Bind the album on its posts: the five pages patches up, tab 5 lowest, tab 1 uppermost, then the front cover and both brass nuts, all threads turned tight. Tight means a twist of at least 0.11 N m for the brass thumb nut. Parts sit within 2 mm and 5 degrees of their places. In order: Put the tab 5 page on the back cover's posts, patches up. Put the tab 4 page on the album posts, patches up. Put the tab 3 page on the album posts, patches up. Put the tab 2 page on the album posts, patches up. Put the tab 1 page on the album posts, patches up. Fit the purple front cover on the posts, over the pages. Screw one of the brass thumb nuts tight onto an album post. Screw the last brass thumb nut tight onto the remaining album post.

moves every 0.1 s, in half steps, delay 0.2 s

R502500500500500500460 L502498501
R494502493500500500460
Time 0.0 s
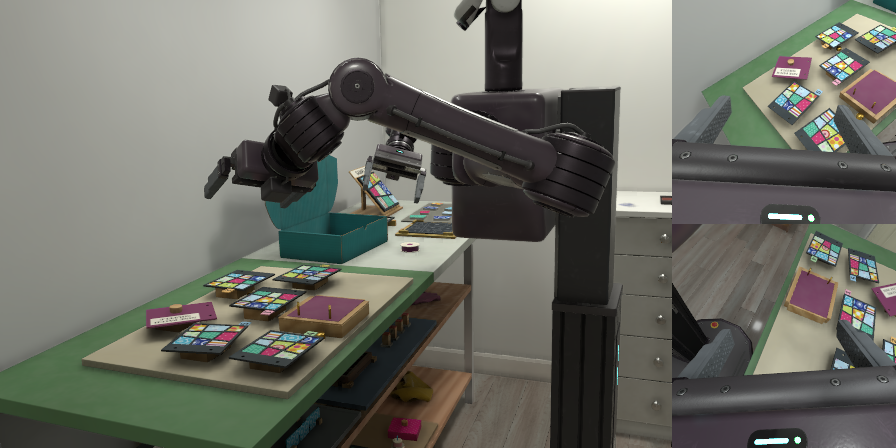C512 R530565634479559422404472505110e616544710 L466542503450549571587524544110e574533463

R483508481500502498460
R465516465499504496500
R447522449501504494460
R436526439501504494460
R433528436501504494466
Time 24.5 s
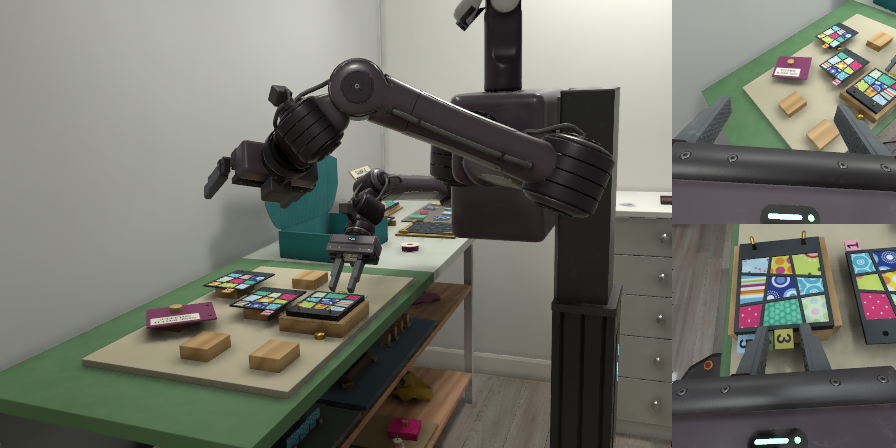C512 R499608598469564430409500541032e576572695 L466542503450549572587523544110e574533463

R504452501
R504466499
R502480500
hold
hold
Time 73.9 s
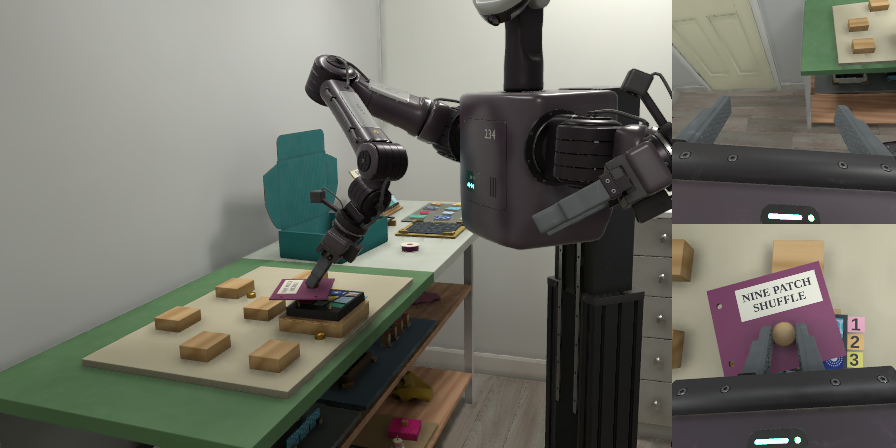C512 R488600581446582521536500593024e501497616 L555542431415549520535523591110e662533474

R535512502500526500500e519488444
R521508501e511496471
Re504498491
hold
R501500504498502500500
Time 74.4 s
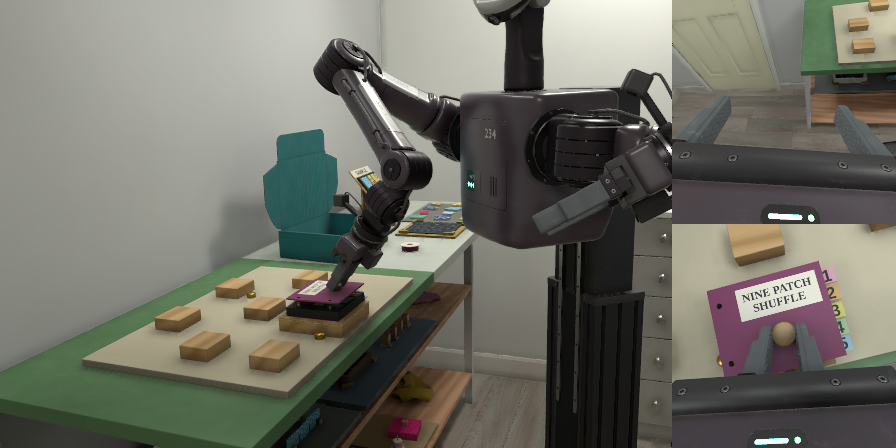C512 R497602581452582532556500583024e505494604 L555542431415549520535523591110e662533474

hold
R500498502500500500500
hold
hold
hold
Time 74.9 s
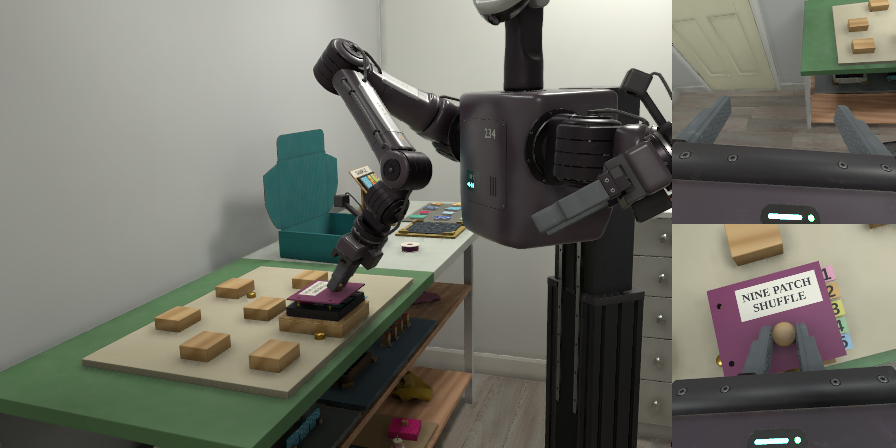C512 R497602581453582532556500583024e505494604 L555542431415549520535523591110e662533474

hold
R500500502
hold
R500500502
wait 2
R500502502e504496493
R500506502e509492487
R501508504e511492485
R501508504e509494486
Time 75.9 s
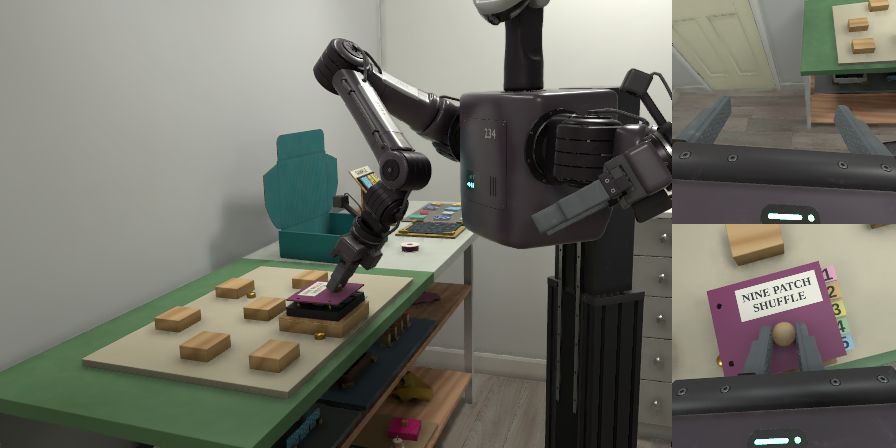C512 R496603581453582532556500583024e506493603 L555542431415549520535523591110e662533474

R500506502e509494486
R500508502e511494485
R502508501e511494485
R503506503e509494486
R503504503e506496490
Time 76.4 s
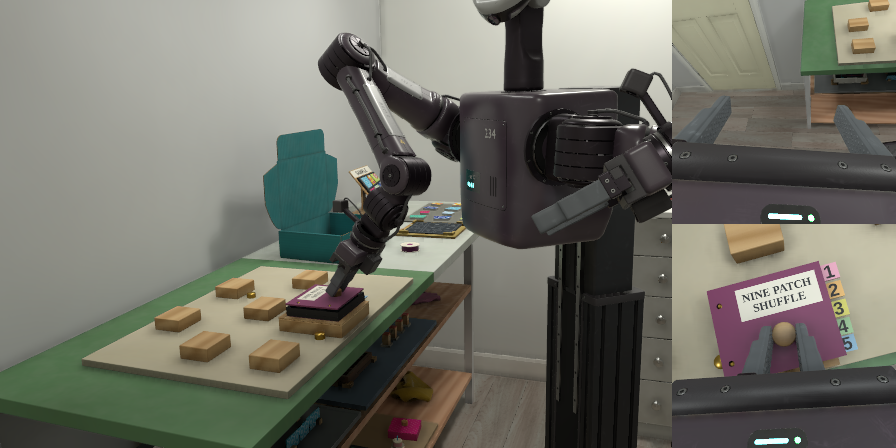C512 R496606581453582532556500583024e509491599 L555542431415549520535523591110e662533474

hold
hold
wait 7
R503500503
hold
hold
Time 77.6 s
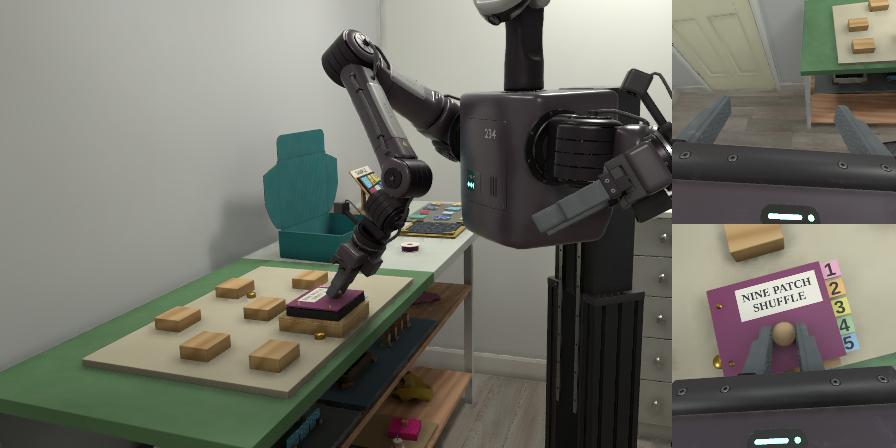C512 R496606581452582532557501583024e510491598 L555542431415549520535523591110e662533474

R503502503
hold
hold
hold
R501500504498500500516
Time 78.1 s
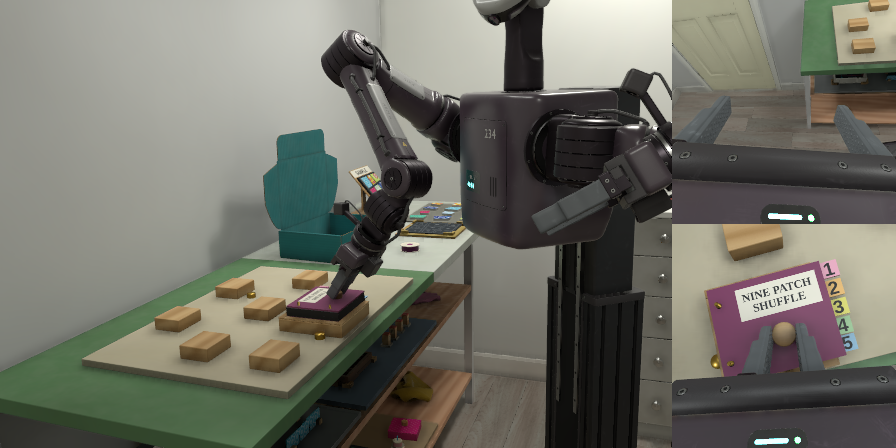C512 R496606581453582533556500583024e510491598 L555542431415549520535523591110e662533474

hold
hold
hold
hold
R502500501500500500500
hold
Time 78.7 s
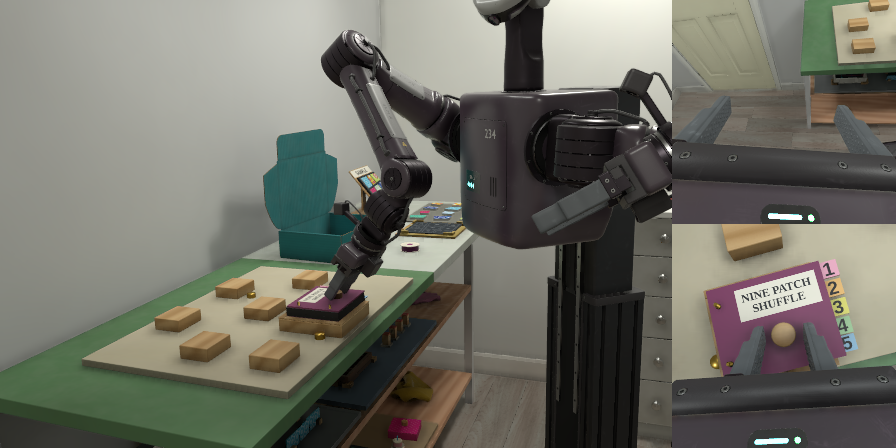C512 R496606581453582532556500583040e509491598 L555542431415549520535523591110e662533474

hold
R500498502
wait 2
R497480505500500500492
R490464511497500497500
R471464532493496489500
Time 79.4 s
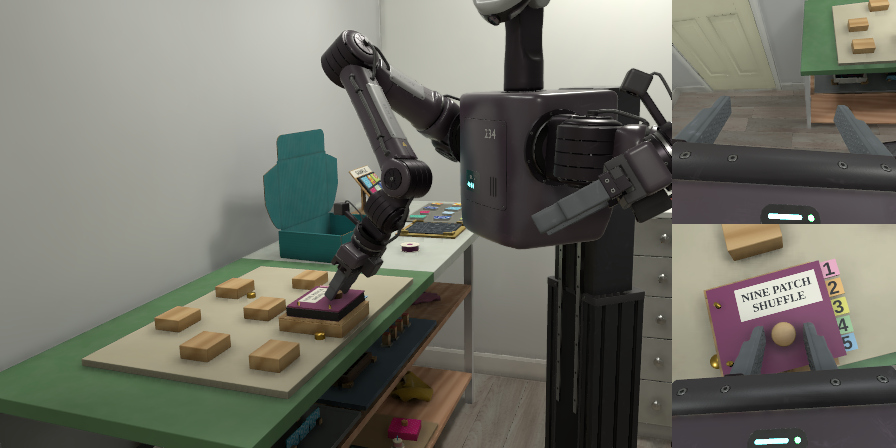C512 R496605581453582532556500583040e510490599 L555542431415549520535523591110e662533474

R449476553490494484500
R433488565489494480500e491498648
R428498569489492478500e487534661
R428500567487492479500e490564665
R429502571487492479500e506570643
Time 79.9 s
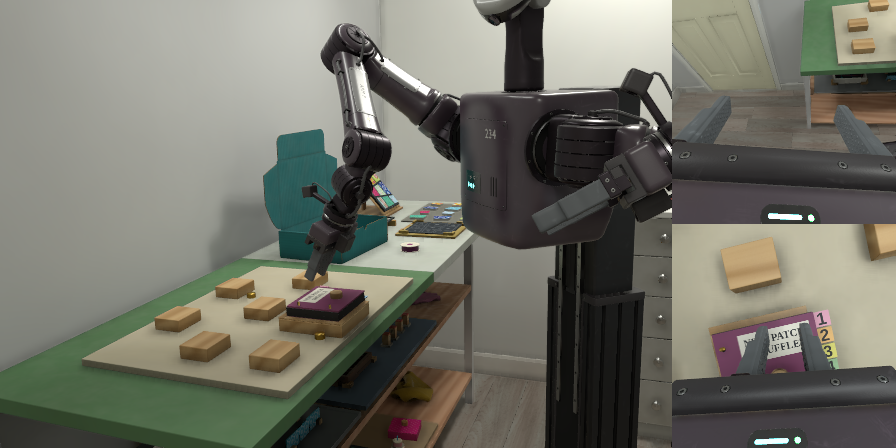C512 R482599594465591522552499585032e508488635 L555542432415549520535524591110e662534474

R429502571489492478500e515566612
R431500570489492478500e517554580
R431500570489492478500e513544554
R430502568487492479500e503538530
R431512564487492479500e492534510
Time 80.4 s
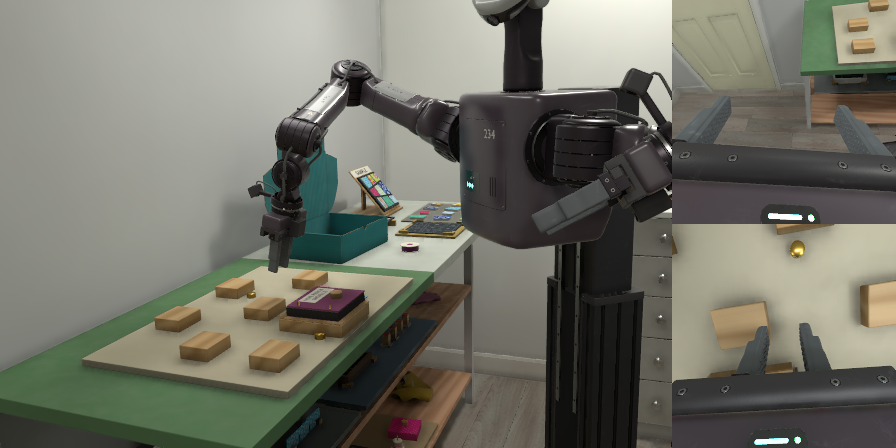C512 R462600614485598509546499589032e511505664 L555542431415549520535523591110e662533474

R440526558489494482500e479534491
R459548543493496487500e476538487
R477564524497496495500e479544491
R492560510500498498500e486538495
R499544502
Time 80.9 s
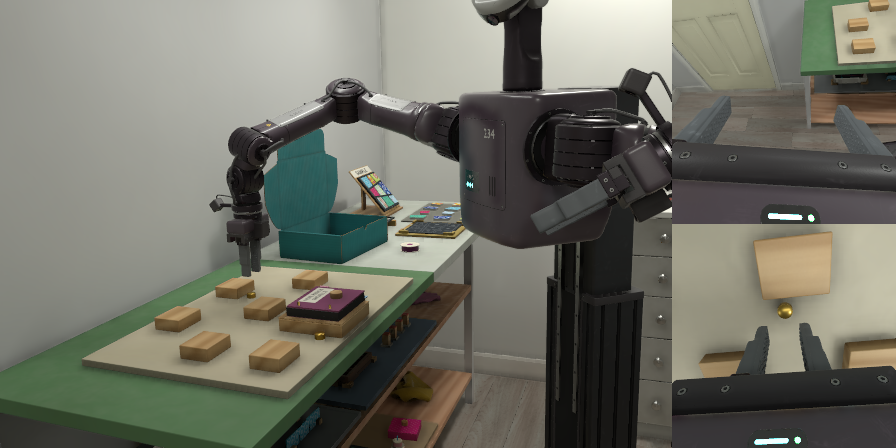C512 R448610627500600500541500591032e507515664 L555542431415549520535523591110e662533474

R502522501
hold
hold
hold
R500506500
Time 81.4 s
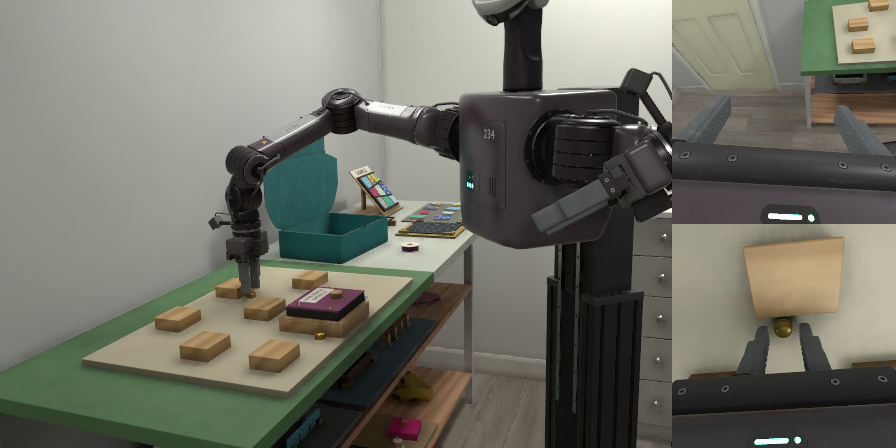C512 R448616627500600500541500591032e506518663 L555542431415549520535523591110e662533474

R500512500
R500514500e499516502
R502512500e499520504
R502508501
hold
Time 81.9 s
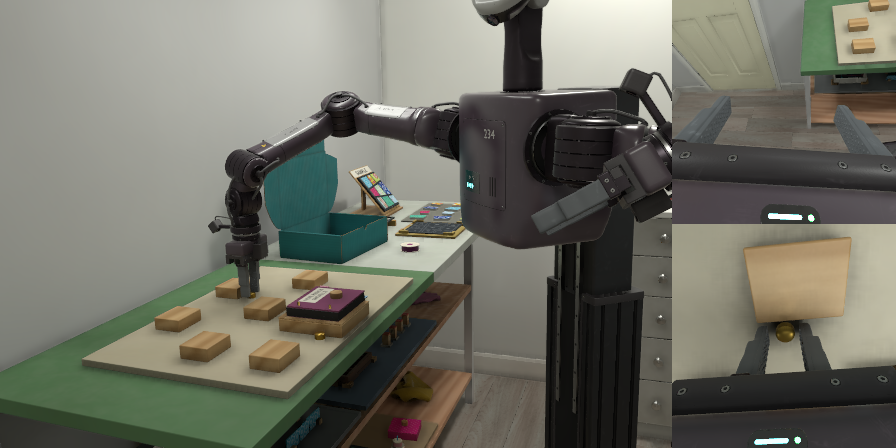C512 R447619627500600500541500591032e505521663 L555542431415549520535523591110e662533474

hold
R502498501500500502468
hold
hold
hold
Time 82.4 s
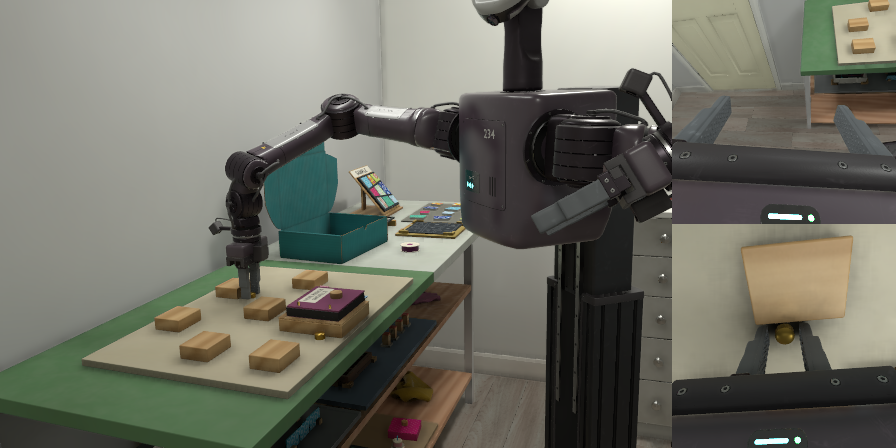C512 R447620627500600500541500591032e505522663 L555542431415549520535523591110e662533474

hold
hold
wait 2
R502478501
R502454501
R504430499498494500500
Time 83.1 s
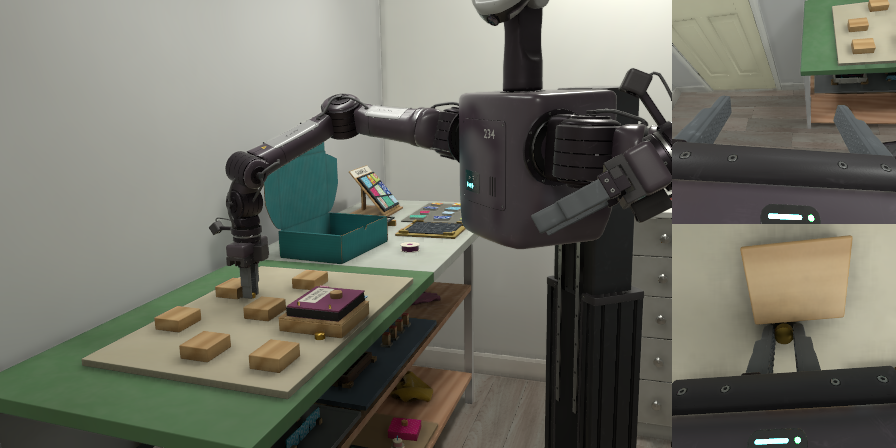C512 R447619627500600501541500591019e506521664 L555542431415549520535523591110e662533474

R507420494500488498500
R509432487500478498500
R512454481500468500500
R514476480500464500500
R513488478500462500500e498484490
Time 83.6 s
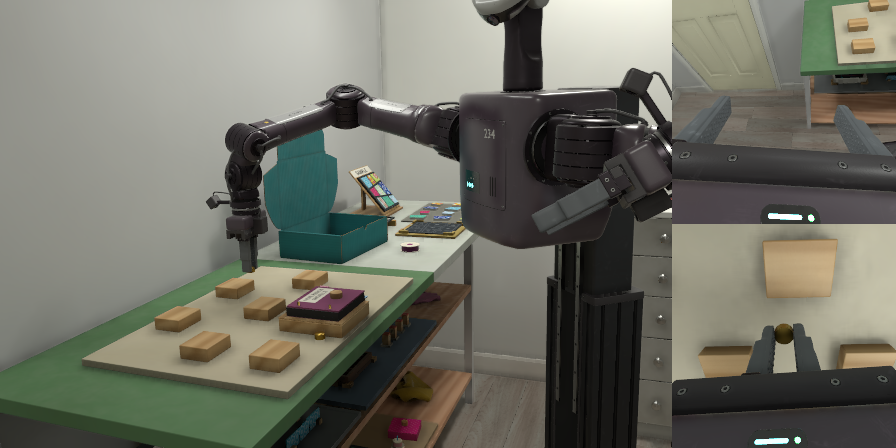C512 R449602624500600500529501596019e508514665 L555542431415549520535524591110e662533474

R513494478500462500500
R515496478500462500500
R516498480500462500500
R514498480500462500500
R514500480500464500500
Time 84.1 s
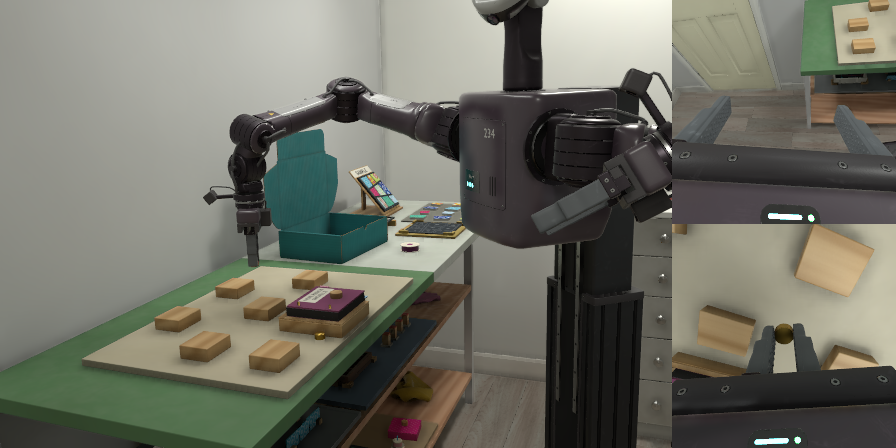C512 R452599618500600500492500600019e508512663 L555542431415549520535523591110e662533474

R516500480500464500500
R515498478498462500500
R513498478498462500500
R514498480500464500500e497488486
R516498480500464500500
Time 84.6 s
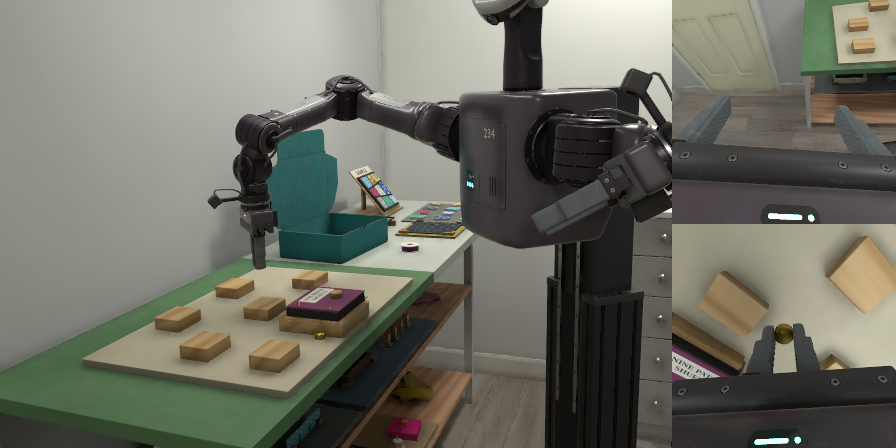C512 R456599612500600500457500590019e507510661 L555542431415549520535523591110e662533474

R513496478500462500500
R513498478500462500500
R514498480500462500500
R514498480498464500500
R516498480498464500500
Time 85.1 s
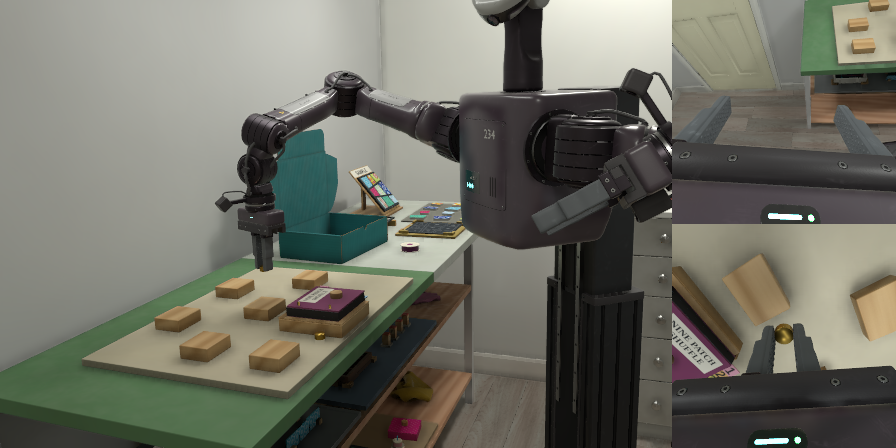C512 R459599605500600500428500569019e506508658 L555542431415549520535523591110e662533474

R516498480500462500500
R514498480500462500500
R513498478500462500500
R513498478500462500500e496486483
R514498480500464500500
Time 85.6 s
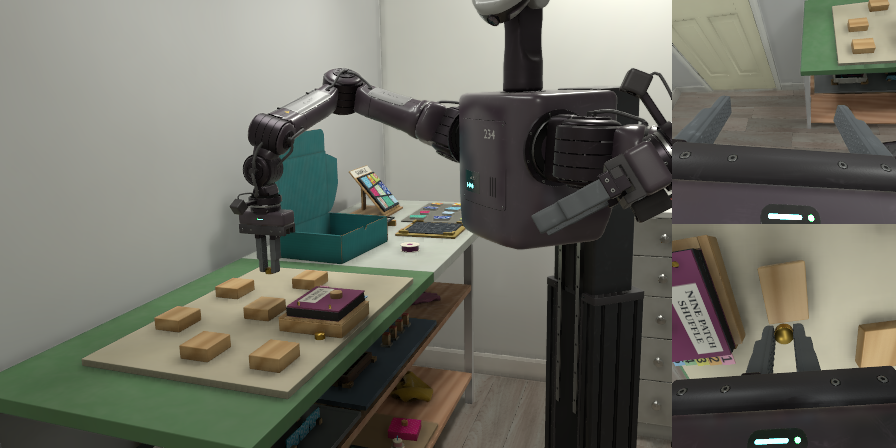C512 R463598599500600500408500539019e505506655 L555542431415549520535523591110e662533474

R514498480500464500500
R516498480500462500500
R516498480498462500500
R514498480498464500500
R514498480500464500500
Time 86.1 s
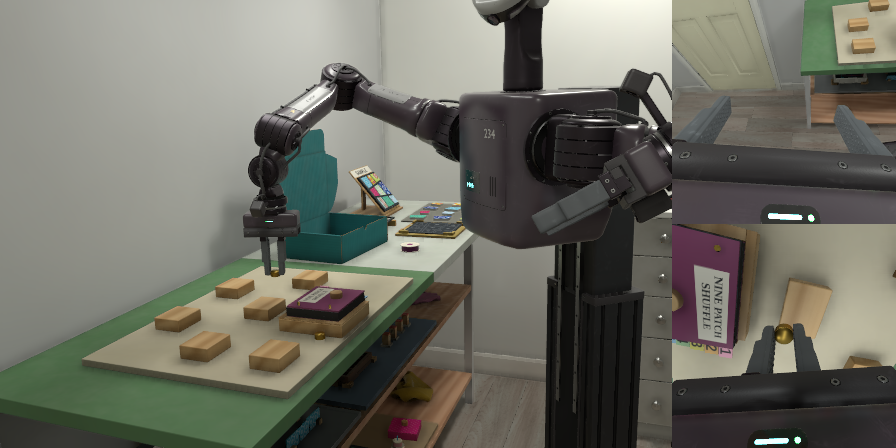C512 R466598593500600500400500504019e504504652 L555542431415549520535523591110e662533474

R514498480500462500500
R513498478500462500500
R514498480500462500500
R514498480500462500500e499486478
R514498480500464500500
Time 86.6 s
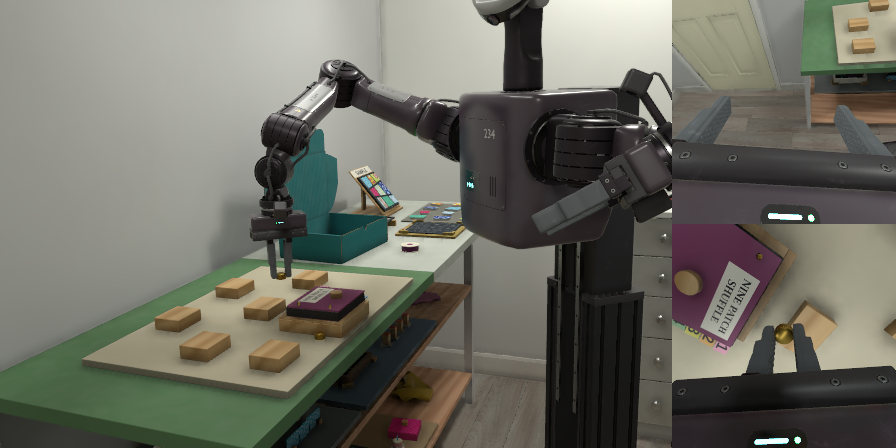C512 R470598586500600500405500468019e503502647 L555542431415549520535523591110e662533474

R516498480500464500500
R516498480500462500500
R514498480498462500500
R514498480498464500500
R514498480500464500500
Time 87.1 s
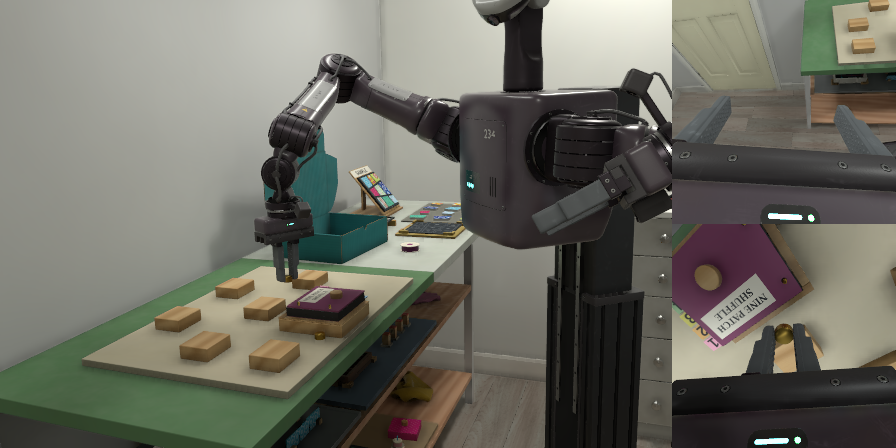C512 R473598580500600500423500436019e503499642 L555542431415549520535523591110e662533474

R514498480500462500500
R514498480500462500500
R514498480500464500500
R512498483500468500500
R509498487500474500500
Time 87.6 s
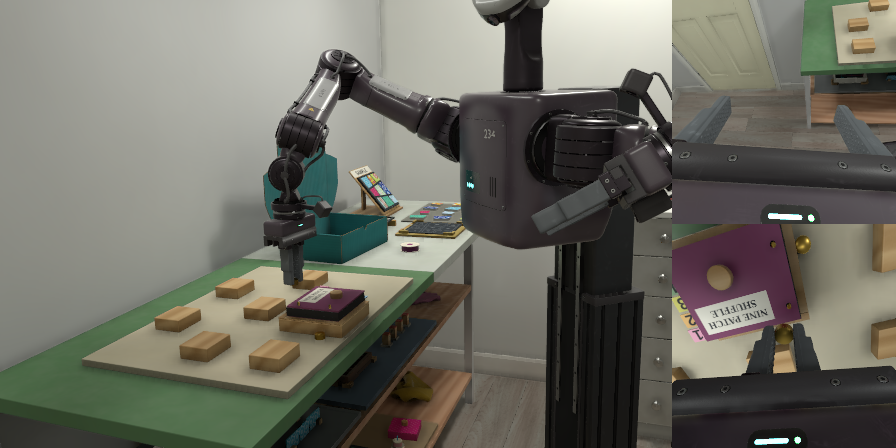C512 R477598574500600500451500413019e503497637 L555542431415549520535523591110e662533474

R507498494498486500500
hold
R501500504500500500500
hold
R502502501
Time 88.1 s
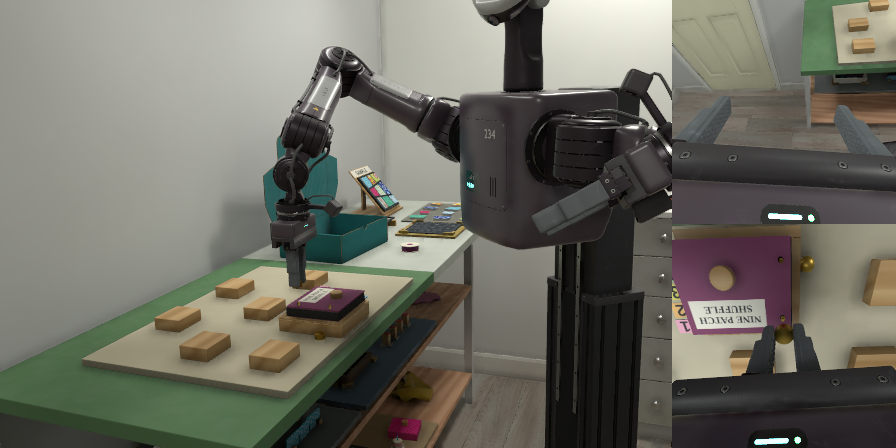C512 R478597571500600499465499406019e503496635 L555542431415549520535523591110e662533474

R502512501
R503524503
R501528504
R501526504
R501520504
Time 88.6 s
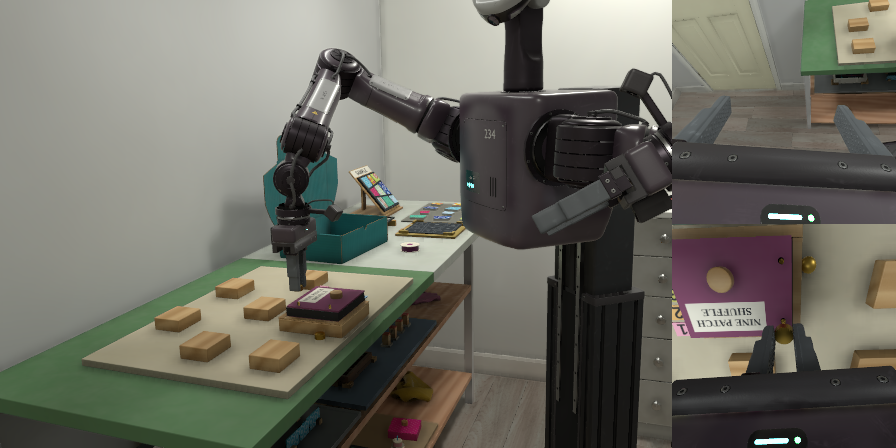C512 R478601571500600500465500406019e502498634 L555542431415549520535523591110e662533474

R500514502
R502512501
R502510501
R500506502
hold
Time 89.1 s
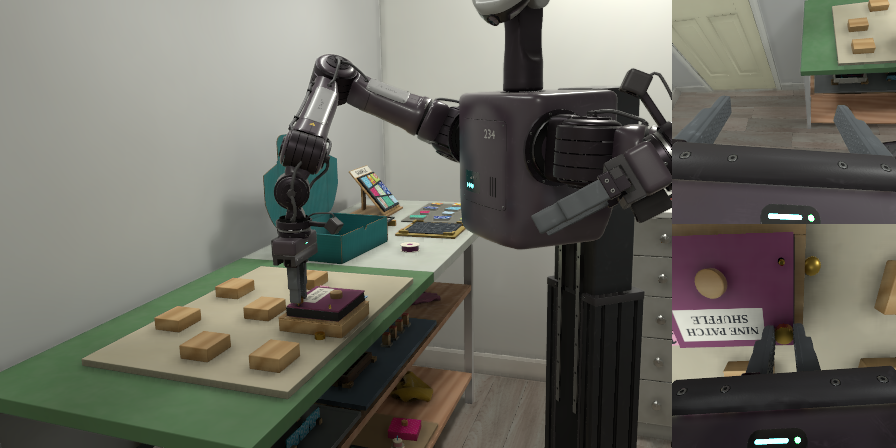C512 R478606571500600500465500406019e500501633 L555542431415549520535523591110e662533474

hold
hold
R502502501500546500500e496506501
R502502501500592500500
R502502501498608500500
R502502501498610500500
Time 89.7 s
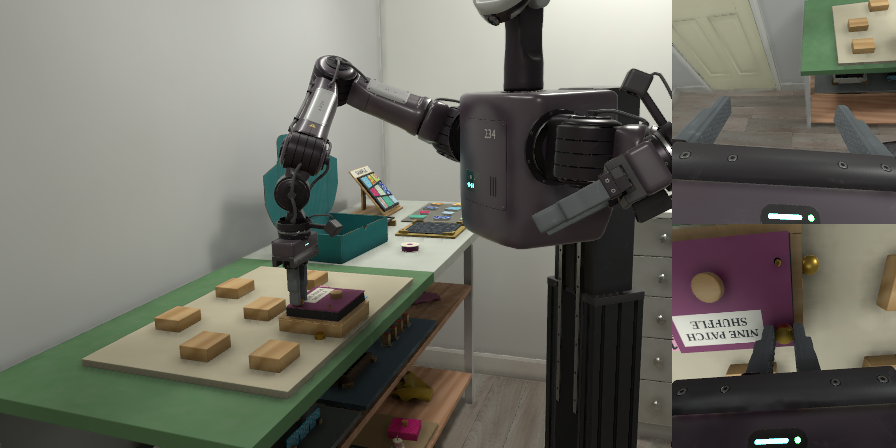C512 R478606571500600500444500417019e499502634 L555542431415549520535523591110e662533474

R502502501500610498500
R500502502500610498500e493522506
R500502502498610500500
R502502501500612500500
R500502502500612500500
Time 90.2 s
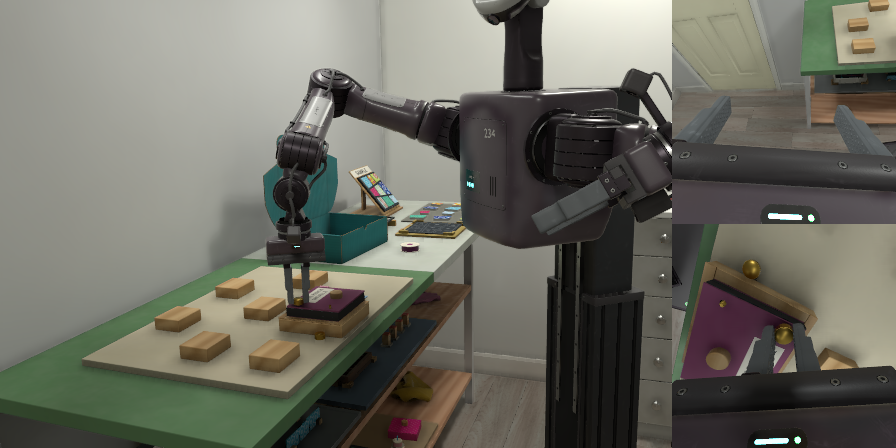C512 R478607571500600500400500506019e498509637 L555542431415549520535523591110e662533474

R500502502500610500500e495520503
R500502502498610500500e498510500
R500502502498610500500e500502500
R500502502500610500500
R500502502500610500500e499500496
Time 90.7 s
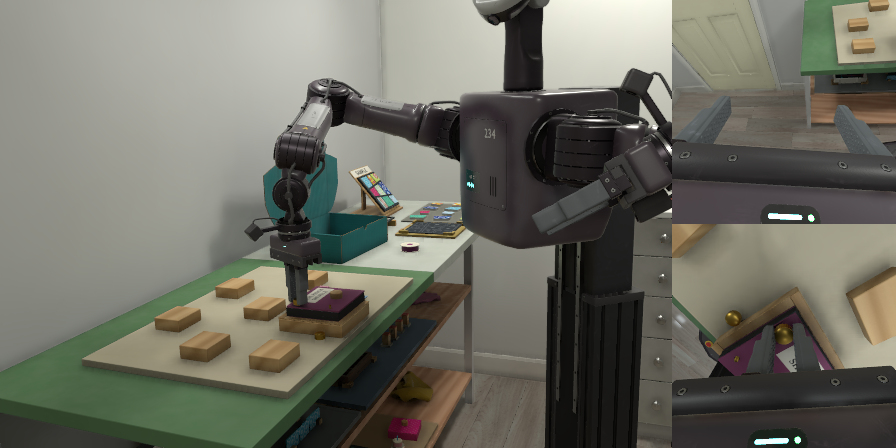C512 R478607571500600500456500590019e497512638 L555542431415549520535523591110e662533474

R500502502498610500500e501494496
R500502502498610500500
R500500502498610500500e500500498
R500500502500610498500
R500500502500610500500e499500496
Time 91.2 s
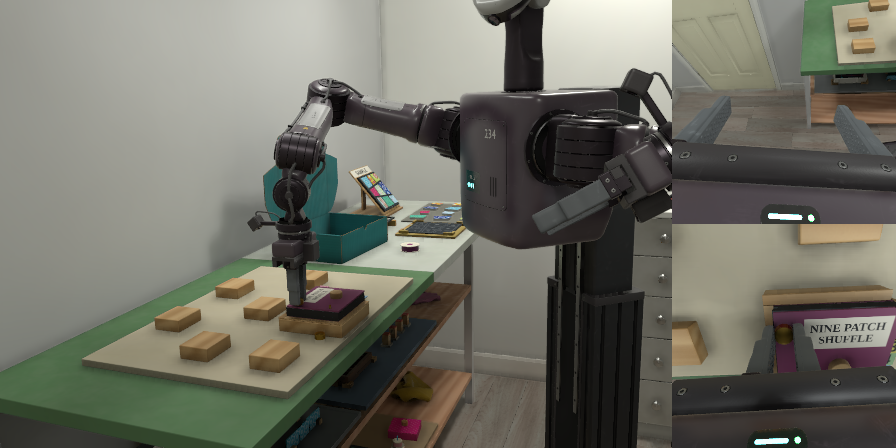C512 R478607571500600500555500583019e497513638 L555542431415549520535523591110e662533474

R502500501498608500500e501496498
R502500501498608500500
R502500501500610500500e500500498
R501500504500610500500e500498498
R501500504500610500500e499504502
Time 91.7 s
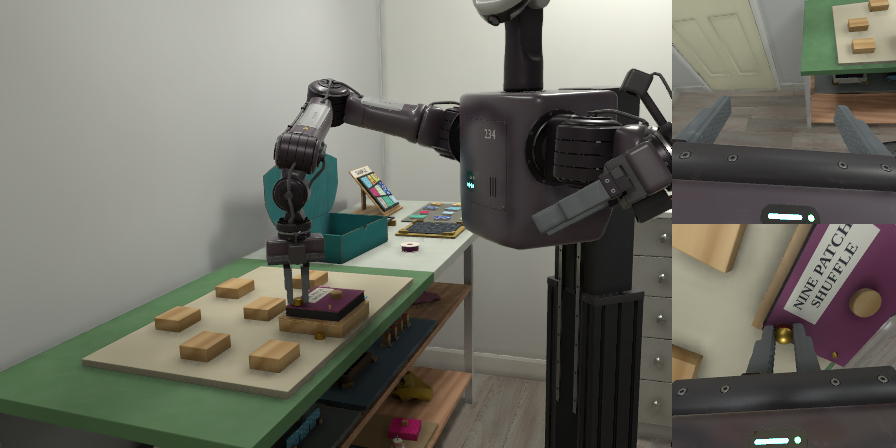C512 R478607571500600500600500494019e497513639 L555542431415549520535523591110e662533474

R501500504500608500500e500498500
R503500503500600500510e500498498
R502500501500564500509
hold
hold
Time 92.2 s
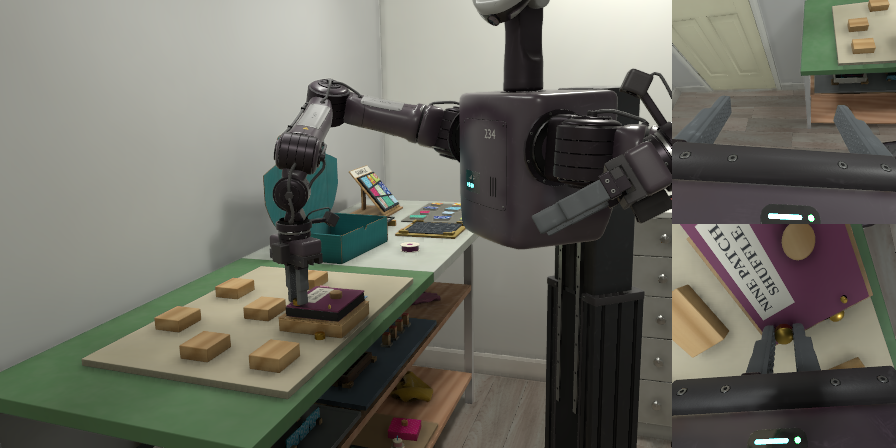C512 R478607571500600500552500414019e497513639 L555542431415549520535523591110e662533474

hold
hold
R501500504498492500500
R501500504498454500500
R500498502500412500500e503480489
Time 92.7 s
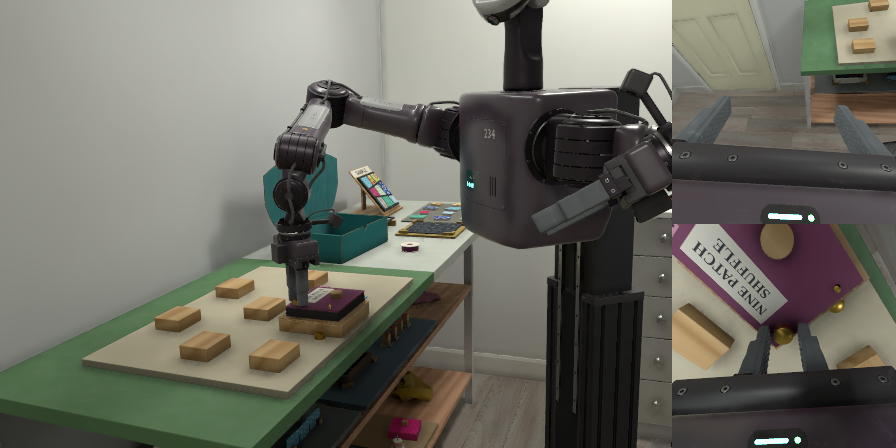C512 R478607571500600500549500413029e497513639 L555542431415549520535523591110e662533474

R502498500500394500500
R502498501500392500500
R501498504500392500500e505478488
R500498502500392500500
R500498502500392502500
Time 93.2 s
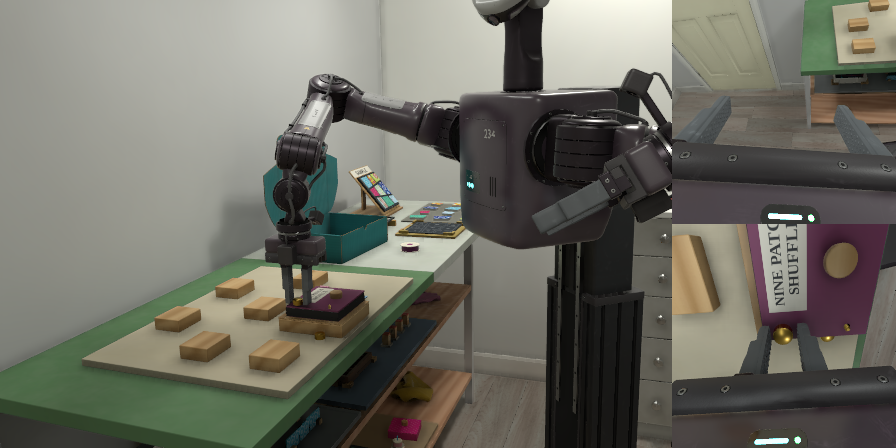C512 R478607571500600500598500480028e498508637 L555542431415549520535523591110e662533474

R502500501500390500500e506474484
R502500501500390500500
R500498502498392500500e501494496
R501500504498392500500
R501500504500392500500e501496496
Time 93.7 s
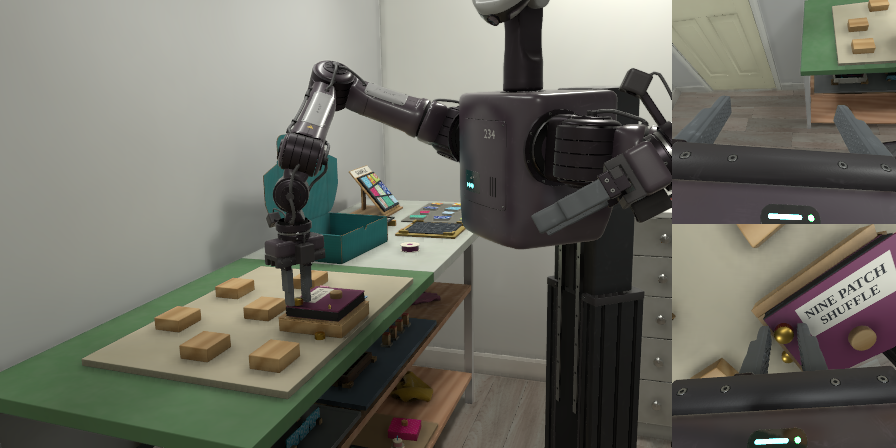C512 R478607571500600500567500575028e499503634 L555542431415549520535523591110e662533474

R502498501500390502500e501498496
R500498500500390502500e498504500
R500498502500392500500
R501500504500392500500e498504500
R503498503500392500500
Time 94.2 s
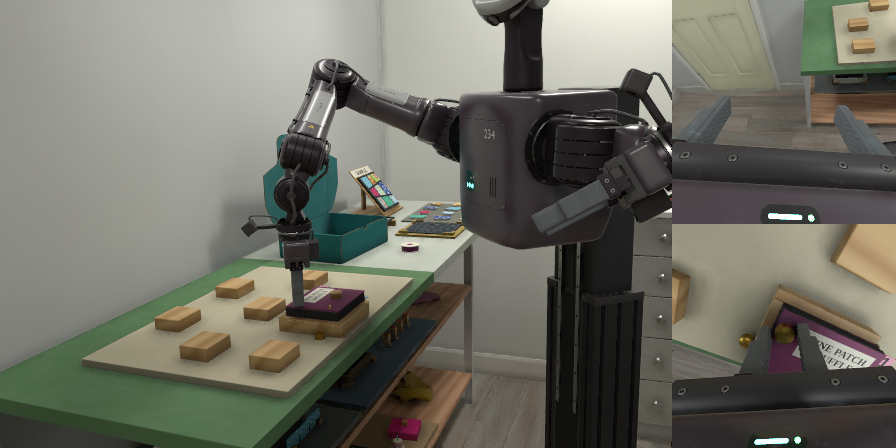C512 R478607571500600500469500595028e500502634 L555542431415549520535523591110e662533474

R503500503500392500500e498504500
R500498502498390500500
R500500502500392500500e501498496
R502498501500392500500e499502496
R502498501500392500500e500500498
